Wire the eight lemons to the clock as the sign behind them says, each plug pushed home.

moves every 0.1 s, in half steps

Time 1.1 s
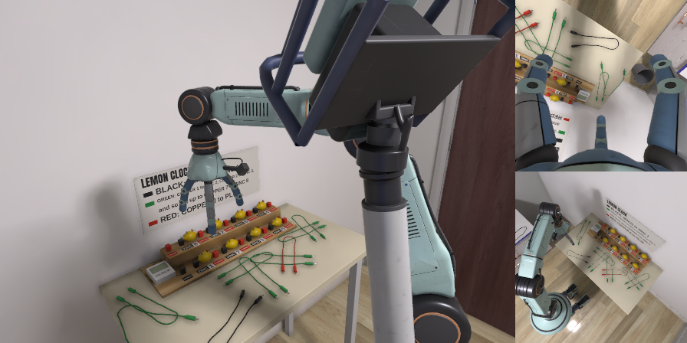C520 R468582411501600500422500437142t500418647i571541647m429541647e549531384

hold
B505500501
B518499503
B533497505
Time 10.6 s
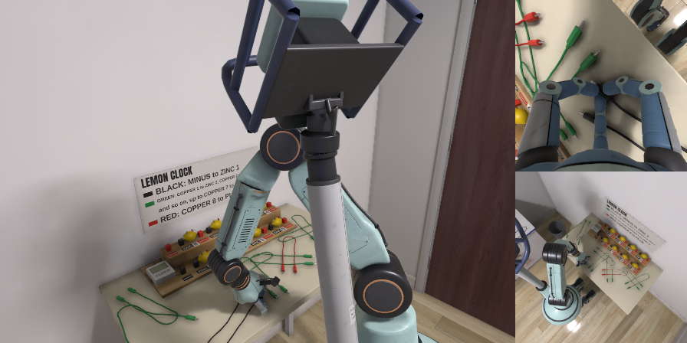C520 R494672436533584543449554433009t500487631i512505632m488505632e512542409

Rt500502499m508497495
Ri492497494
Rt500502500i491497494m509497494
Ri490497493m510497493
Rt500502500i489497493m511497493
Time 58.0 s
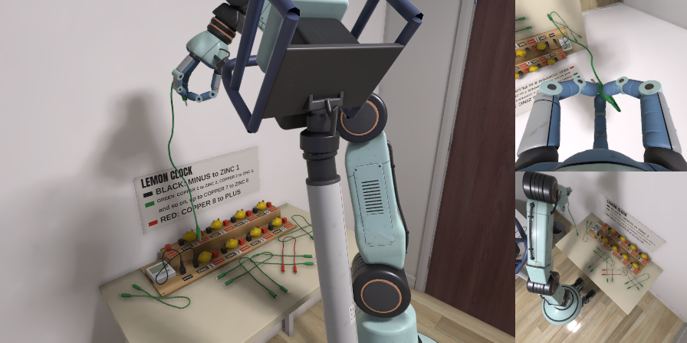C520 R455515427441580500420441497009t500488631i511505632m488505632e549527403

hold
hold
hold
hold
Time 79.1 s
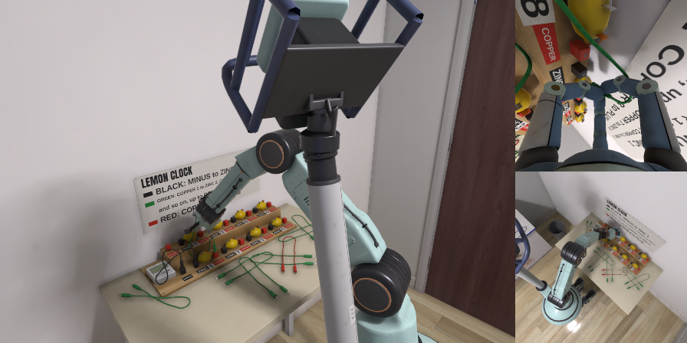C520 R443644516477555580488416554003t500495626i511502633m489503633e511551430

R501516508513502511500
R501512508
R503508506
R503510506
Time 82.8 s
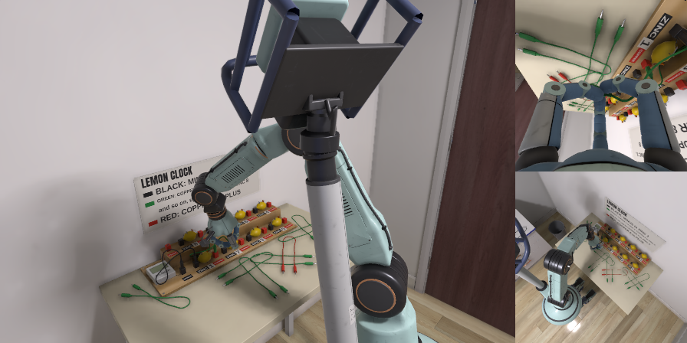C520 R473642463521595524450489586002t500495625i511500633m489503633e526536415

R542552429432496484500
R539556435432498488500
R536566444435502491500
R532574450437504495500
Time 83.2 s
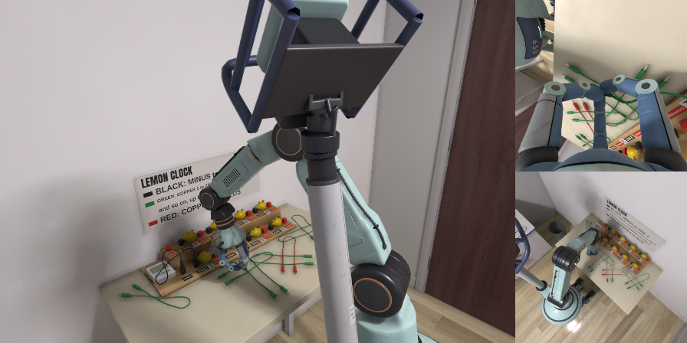C520 R481654448529593478450534580002t500495625i511500633m489503633e521541422

R526572463447506496500
R519566474459506497500
R514554482477504497500
R509538487492502499500
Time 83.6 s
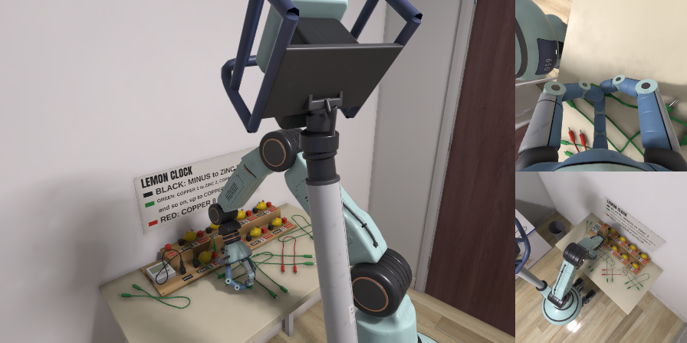C520 R485667442530584455454554570002t500495625i511501633m489503633e514551432

R505520491
hold
hold
hold
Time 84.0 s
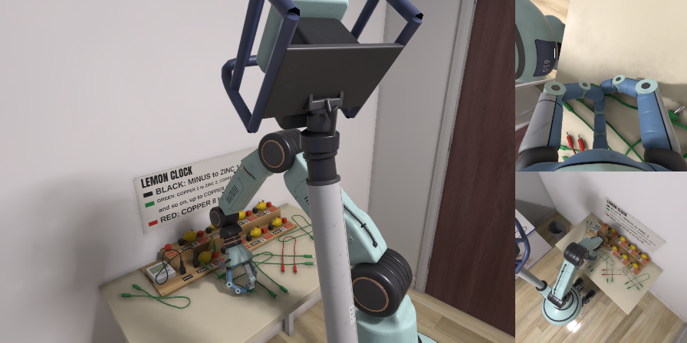C520 R485668441529584455454554570002t500495625i511500633m489503633e513552433

R500510500
R500520500
R500522502
R500516500
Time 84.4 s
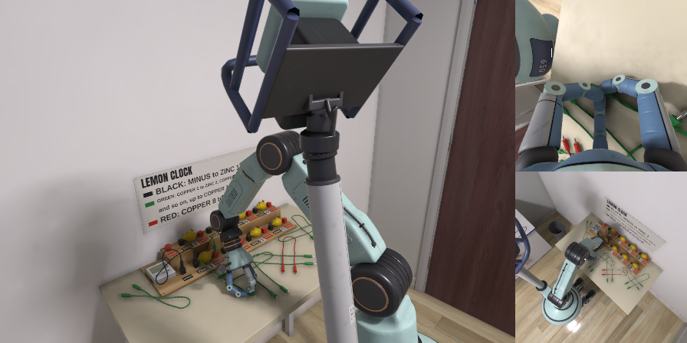C520 R485672441530584455454554570002t500495625i511500633m489503633e511554434

R502508500
hold
hold
R500504500
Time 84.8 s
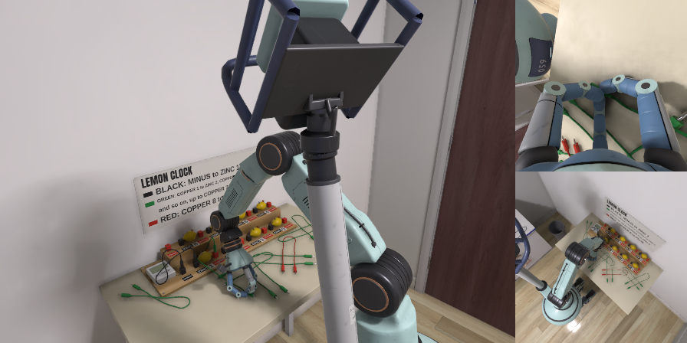C520 R485672441529584455454554571002t500495625i511500633m489503633e511554434

Ri486495489m515495489
Rt500497504i490498492m510497492
Rt500490507i500504497m500503497
Rt500484508i508509499m492508499
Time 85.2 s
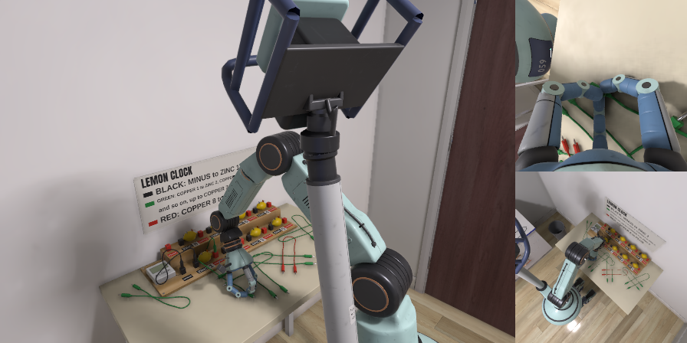C520 R485672441529584455454554571006t500491627i512501632m489503632e511554434

Rt500483508i509510500m491509500
Rt500486506i509509501m491509502
R500504500t500495501i507509501m492509502
Rt500500499i505509502m493509503
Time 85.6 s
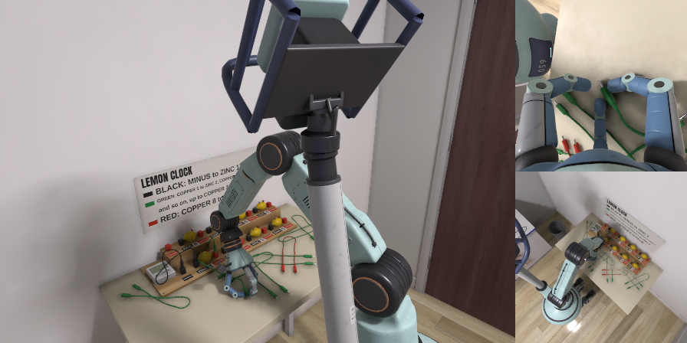C520 R485672441529585455454553571028t500476634i520508631m482508630e511554434

Ri504508502
Ri503508502m495508503
Rt500501500i502508503
Rm496507504
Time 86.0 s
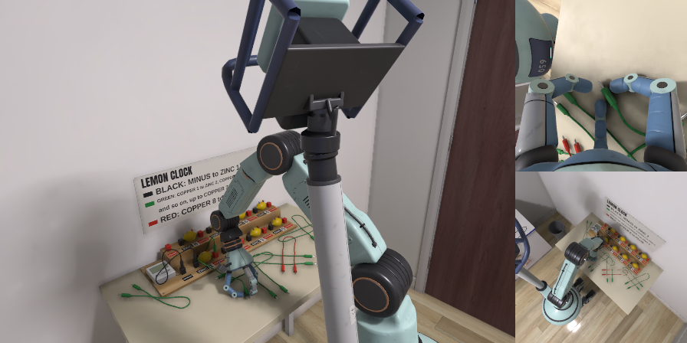C520 R485672441529585455453553571029t500478632i520510631m480510631e511553434

Rm496507504
R500508502498502498500i501507504m497507504
R497506506498514498500i501507504m497507504
R495506511500526500500m497507505
R493504513500532500500i501508504
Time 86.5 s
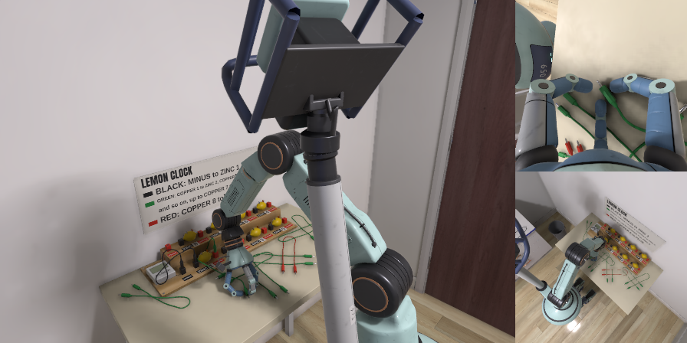C520 R484672442525585453460553575029t500478632i520511632m480511632e513553435

R493504513498534498500
R495508511498522498500i501507503
R498512504500508500500i501506503m498507503
hold
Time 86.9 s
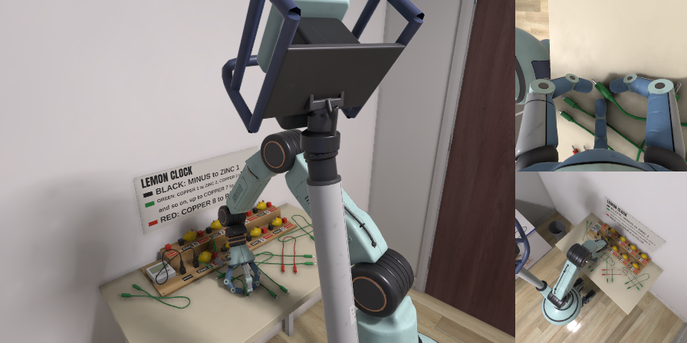C520 R483671443518584449473554580029t500478632i519511633m480511633e514553437

R500512502i501507503m499507503
hold
Rm499508503
Rt500504500i496502502m504503502
Rt500505500i495499500m505500500
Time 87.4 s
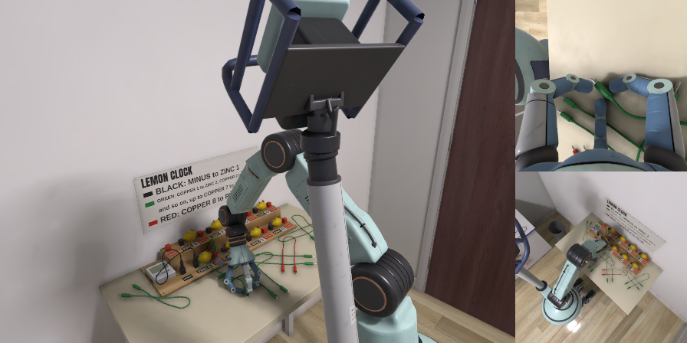C520 R483672443517585450473553580025t500480632i518510633m481509633e514553437

Ri495498500m505499500
Rt500504500i496498500m505499500
Rt500503500i496499500m505499500
Rt500503500i496499500
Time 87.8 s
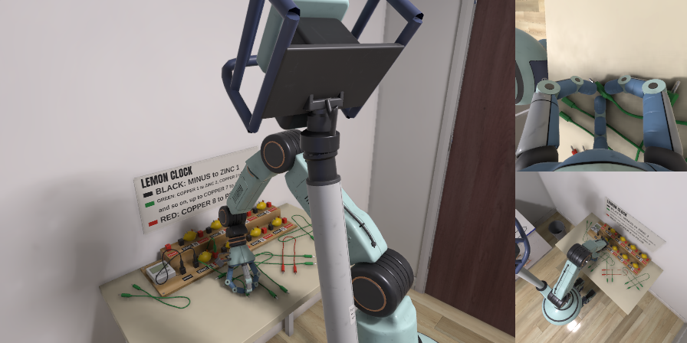C520 R483672444517585450473553580014t500485632i514506632m486506632e514553437

Rt500498500i495499500m504499500
Ri500502501m504499501
Rm504499501
Rt500502500i497501499m502501499
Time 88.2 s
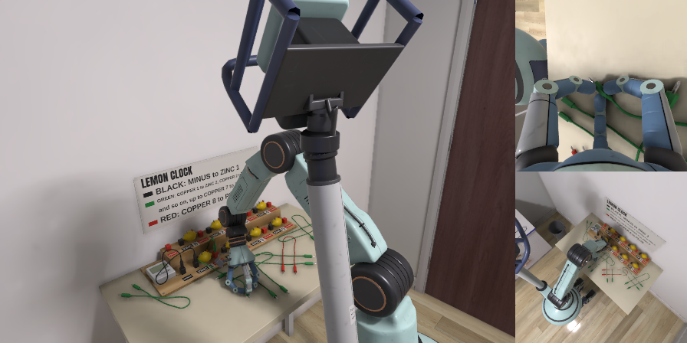C520 R483672444517585449473553580013t500482632i513505632m489504633e514554437

Rt500505498i493499497m505499496
Rt500506497i493498496
Ri492498496m507498496
Rt500503499i491497495m508498495
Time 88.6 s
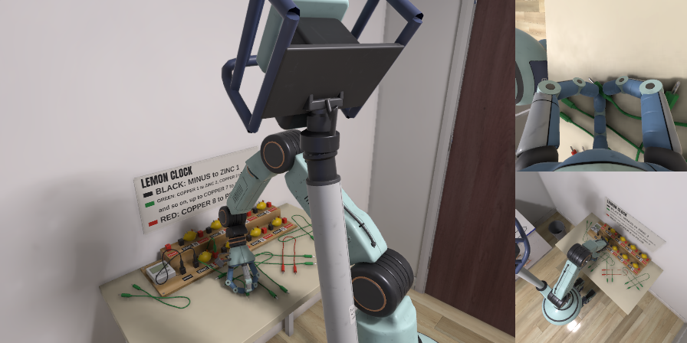C520 R483672444517585449473553580009t500488629i512504632m489504632e514554437

Rm509498494
Ri490497494m510498494
Rt500501501i489497493m511497493
Ri488497492m512497492
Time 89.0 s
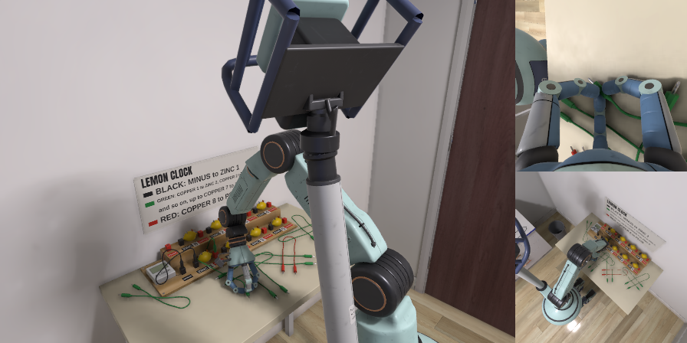C520 R483672444517584449473553580008t500489629i512504632m489504632e514554437

Rt500502501i487497491m512497491
Ri486497490m513497490
hold
R500496498i485497489
R500480500
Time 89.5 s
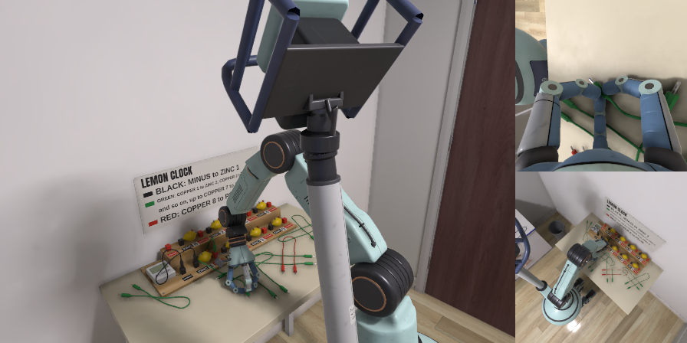C520 R483672443517584449473554580006t500490628i512504632m489504632e514553437

R496458504504500500500t500499503i484496489m515497489
R491438511512498503500
R485426524527494505500
R474418539543492505500i485497488
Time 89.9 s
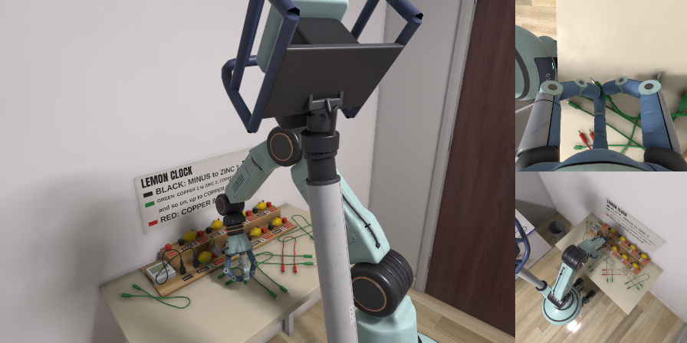C520 R482660447517590459470545584007t500490629i511504632m489504632e519546430

R464418554555492506500i484497488m515498489
R457422567563494507500
R454428572565498509500
R452428576566500513500
